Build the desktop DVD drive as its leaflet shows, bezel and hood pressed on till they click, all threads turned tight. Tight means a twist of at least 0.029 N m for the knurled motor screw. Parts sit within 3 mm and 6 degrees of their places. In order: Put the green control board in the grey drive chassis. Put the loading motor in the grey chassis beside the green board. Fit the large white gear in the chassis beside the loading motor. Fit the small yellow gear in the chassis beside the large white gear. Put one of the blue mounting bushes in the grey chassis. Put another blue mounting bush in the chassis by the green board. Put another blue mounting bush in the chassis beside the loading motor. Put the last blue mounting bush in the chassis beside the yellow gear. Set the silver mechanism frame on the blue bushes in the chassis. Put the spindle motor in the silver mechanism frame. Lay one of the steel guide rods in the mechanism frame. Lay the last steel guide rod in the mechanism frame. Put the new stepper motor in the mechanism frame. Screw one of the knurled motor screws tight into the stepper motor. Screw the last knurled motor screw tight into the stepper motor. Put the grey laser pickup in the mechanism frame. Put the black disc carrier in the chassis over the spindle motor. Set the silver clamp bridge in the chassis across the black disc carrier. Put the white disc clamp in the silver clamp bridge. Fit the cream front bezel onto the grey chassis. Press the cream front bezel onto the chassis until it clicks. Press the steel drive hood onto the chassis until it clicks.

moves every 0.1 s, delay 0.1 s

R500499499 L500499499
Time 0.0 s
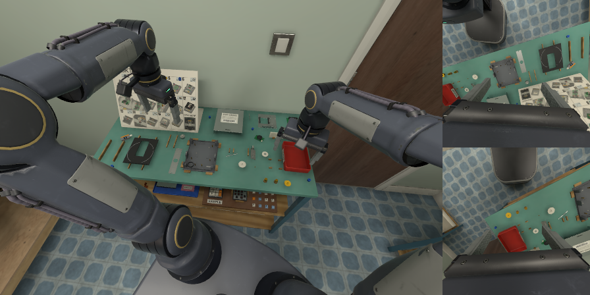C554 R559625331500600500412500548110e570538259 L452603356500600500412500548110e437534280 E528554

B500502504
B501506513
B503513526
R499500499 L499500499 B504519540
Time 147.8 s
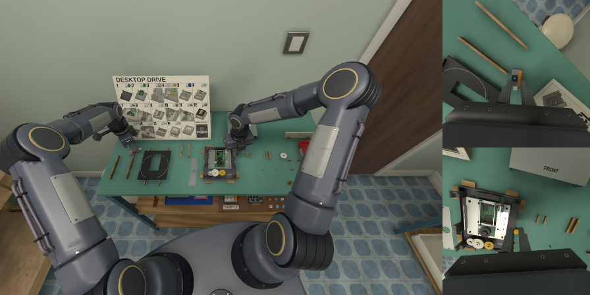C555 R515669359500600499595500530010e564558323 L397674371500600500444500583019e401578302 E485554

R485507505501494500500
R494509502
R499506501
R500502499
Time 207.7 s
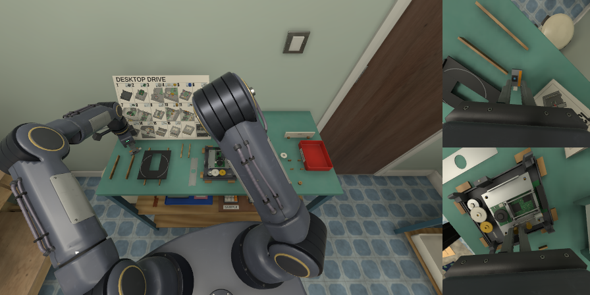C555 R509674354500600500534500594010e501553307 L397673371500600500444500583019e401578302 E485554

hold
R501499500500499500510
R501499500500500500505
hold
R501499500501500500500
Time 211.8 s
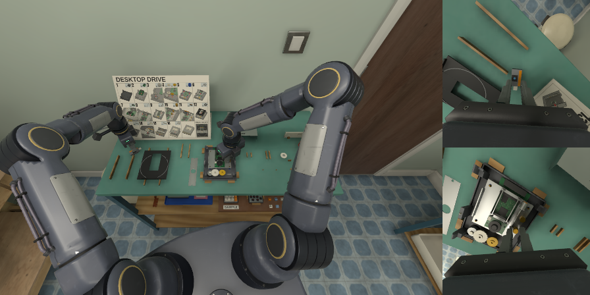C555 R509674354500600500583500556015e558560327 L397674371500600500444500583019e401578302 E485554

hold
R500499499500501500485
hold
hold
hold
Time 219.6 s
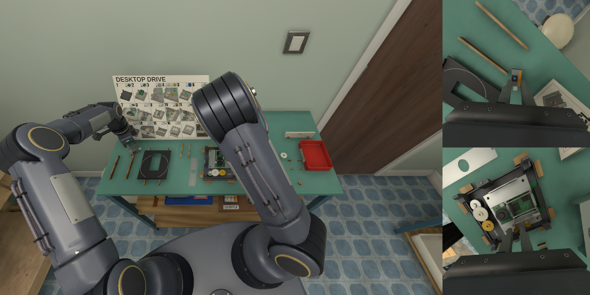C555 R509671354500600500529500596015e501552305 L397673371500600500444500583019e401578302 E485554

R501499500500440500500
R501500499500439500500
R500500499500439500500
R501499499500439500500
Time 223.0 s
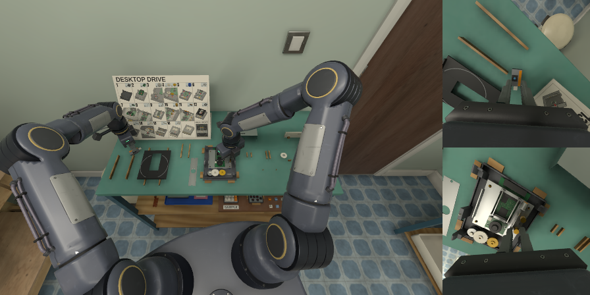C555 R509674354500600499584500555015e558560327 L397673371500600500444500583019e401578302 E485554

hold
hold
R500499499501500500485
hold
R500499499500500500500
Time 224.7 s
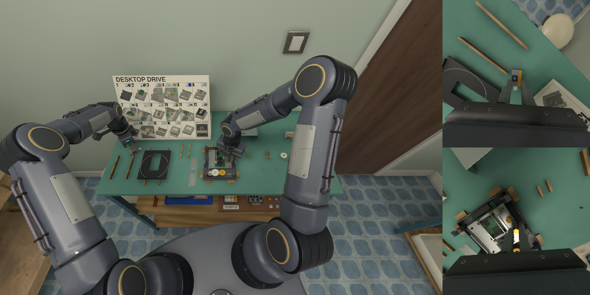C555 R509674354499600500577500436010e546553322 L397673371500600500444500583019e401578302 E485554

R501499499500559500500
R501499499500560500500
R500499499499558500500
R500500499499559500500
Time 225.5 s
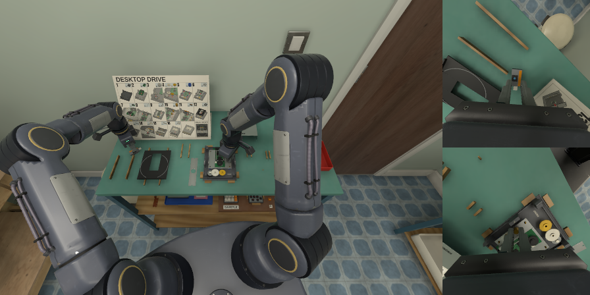C555 R509674354499600500427499431010e530549317 L397673371500600500444500583019e401578302 E485554

R501499499500559500500
R501499499500558500500e474501492
R500499499500558500500
R500500499500559500500
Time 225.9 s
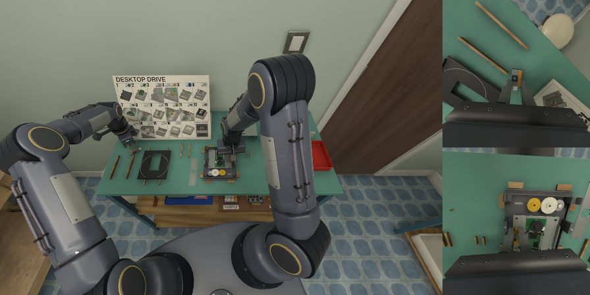C555 R509673354500600500400500508000e520548313 L397673371500600500444500583019e401578302 E485554

R501500499500557500500
R501500499500535500500
hold
hold
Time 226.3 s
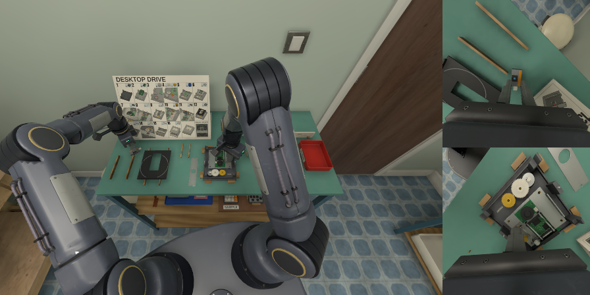C555 R509674354500600500425500566000e514549311 L397674371500600500444500583019e401578302 E485554

R501499499500500500516
hold
hold
hold
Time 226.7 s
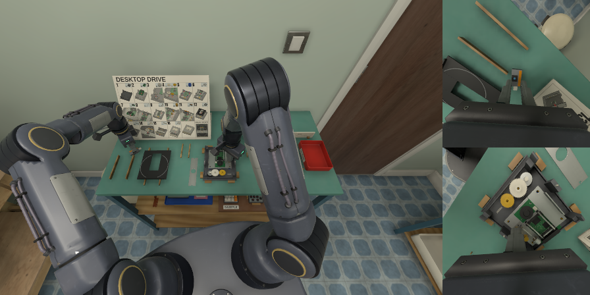C555 R509673354500600500425500566001e514549311 L397674371500600500444500583019e401578302 E485554

hold
R501500499
hold
R501496500
R501491500500502500500
R501491500500520500500
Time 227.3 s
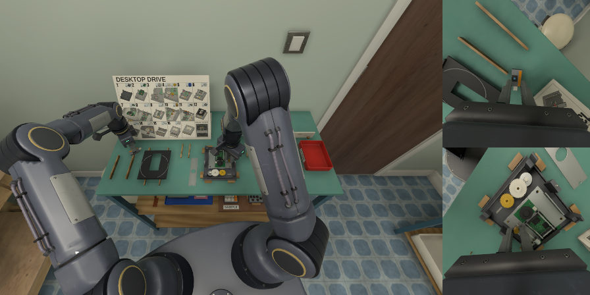C555 R509673354500600500425500566016e514548310 L397674371500600500444500583019e401578302 E485554

R501495499500541500500
R500504499500537500500
R500511500
R501510500500504500500
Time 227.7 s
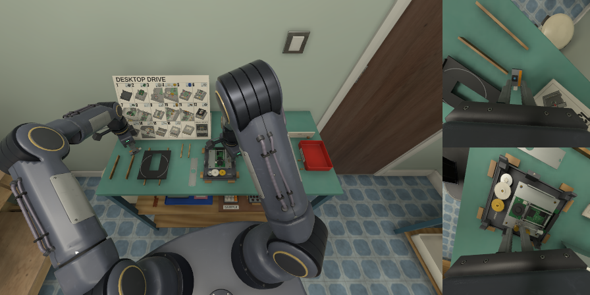C555 R509672354500600500460500592016e509550309 L397673371500600500444500583019e401578302 E485554

hold
hold
hold
R500499499500500500484
hold
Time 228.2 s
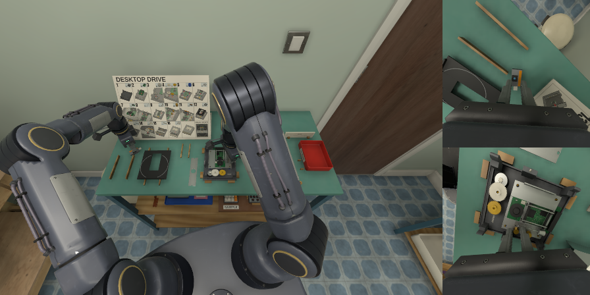C555 R509674354500600500460500592016e509551310 L397673371500600500444500583019e401578302 E485554

hold
hold
R501500500500501500500
R501500500500517500500
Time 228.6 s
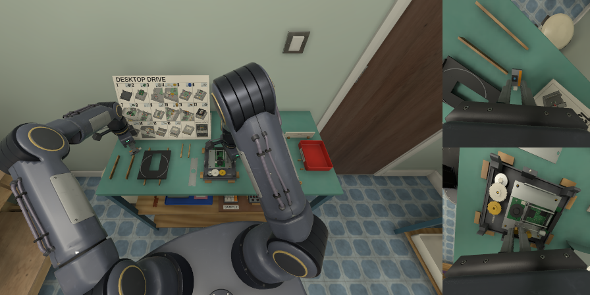C555 R509674354500600500461500592010e508551310 L397673371500600500444500583019e401578302 E485554

R501500500501537500500
R501500500501550500500
R501500500500553500500
R501500500500536500500
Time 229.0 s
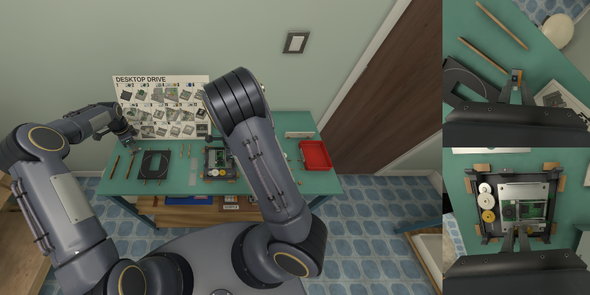C555 R509674354500600500512500599010e501553307 L397673371500600500444500583019e401578302 E485554

R501500500501516500500
hold
R501500500500500500500
hold
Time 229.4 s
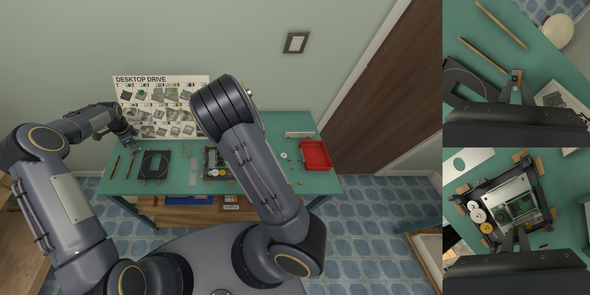C555 R509674354500600500535500594010e499554306 L397673371500600500444500583019e401578302 E485554

hold
R501500500501500500510
R501500500501500500505
hold
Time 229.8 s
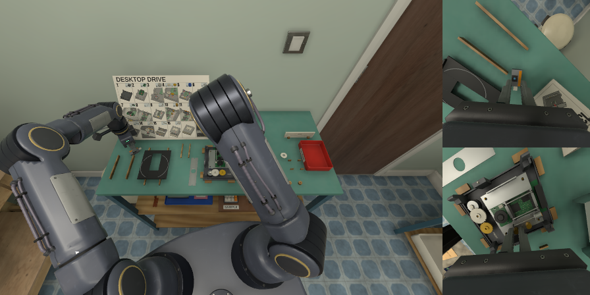C555 R509674354500600500536500593015e499554306 L397674371500600500444500583019e401578302 E485554

hold
hold
R500499498
R500499499500498500500
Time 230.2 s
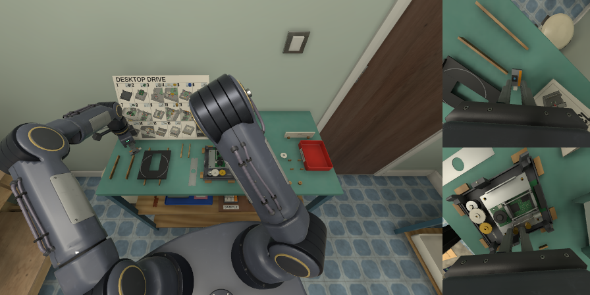C555 R509674354500600500535500594015e499554306 L397673371500600500444500583019e401578302 E485554

R501498499500485500500
R501498499500469500500
R501498499500459500500
R501499499500458500500
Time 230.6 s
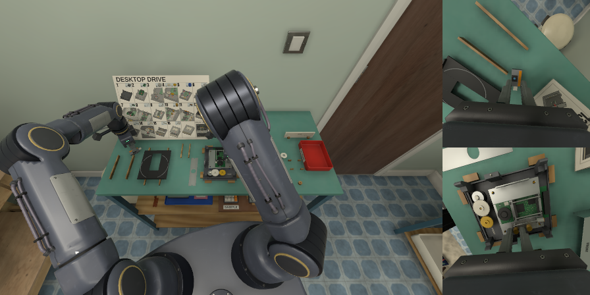C555 R509674354500600500500500600015e504552308 L397673371500600500444500583019e401578302 E485554

R501499499500470500500
R501499500500486500500
hold
hold
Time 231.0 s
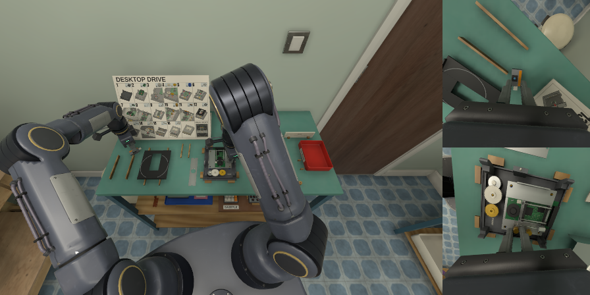C555 R509674354500600500472500596015e507551309 L397673371500600500444500583019e401578302 E485554

R501500499500501500485
hold
hold
hold
R500499499501502500500
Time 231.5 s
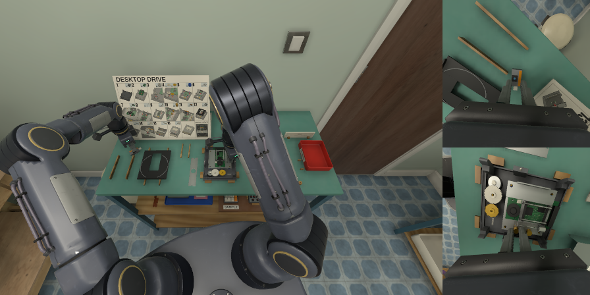C555 R509674354500600500473500596010e507551309 L397673371500600500444500583019e401578302 E485554

R500499499501520500500
R500500499500543500500
R500502500500558500500
R501500500500543501500
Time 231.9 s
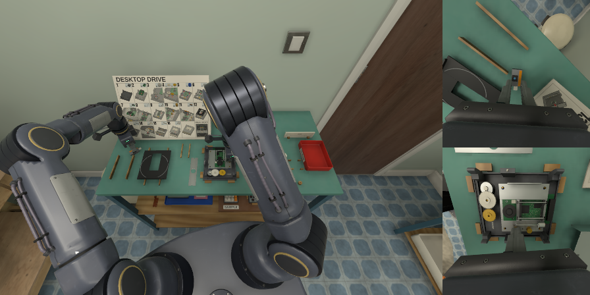C555 R509674354500600500502500600000e503552307 L397673371500600500444500583019e401578302 E485554

R501500500501519501500
hold
hold
R501499499500500500516
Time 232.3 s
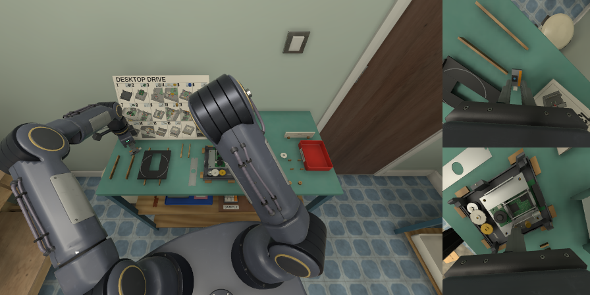C555 R509674354500600501540500592000e499554306 L397674371500600500444500583019e401578302 E485554

hold
hold
hold
hold
hold
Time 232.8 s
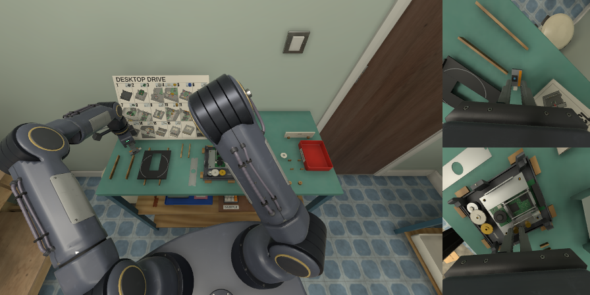C555 R509673354500600501540500592016e499553306 L397673371500600500444500583019e401578302 E485554

hold
R500495499
R501490499500496500500
R501491499500477500500
R501496499499456499500
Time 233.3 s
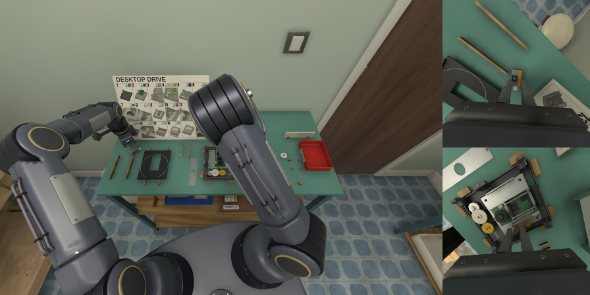C555 R509671354500600501535499594016e501551304 L397673371500600500444500583019e401578302 E485554

R501499500500445499500
R501501500500448500500
R501506499500465500500
R500511499500487500500
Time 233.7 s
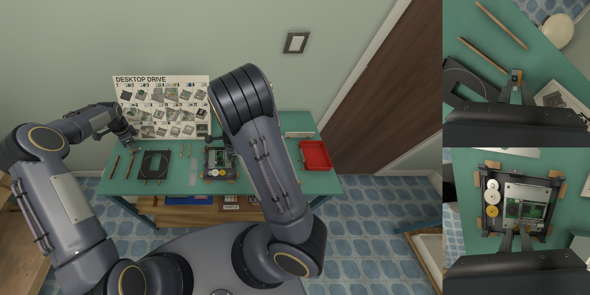C555 R509671354500600500471500596016e508549307 L397673371500600500444500583019e401578302 E485554

R500509499
hold
hold
hold
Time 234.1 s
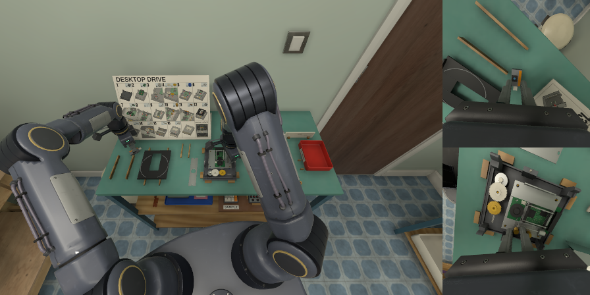C555 R509674354500600500460500592016e509550310 L397673371500600500444500583019e401578302 E485554

R501499499500500500484
hold
hold
hold
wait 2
